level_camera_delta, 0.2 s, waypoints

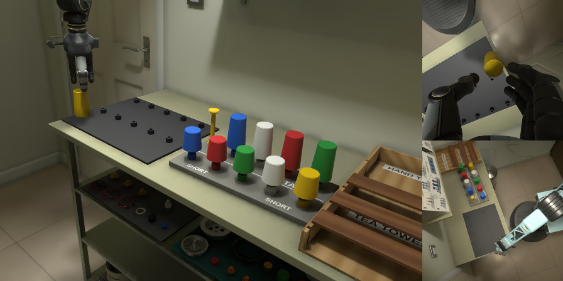R -441 401 1244, -1 100 5, -35 -5 93, 58, tips 0 -42 176, 30 39 178, 0 40 178, -30 39 178. Camera 540, 3 44 90, 100 -6 0

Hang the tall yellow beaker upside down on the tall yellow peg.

R495502503500500500501t500500500i500500500m500501500r500500500
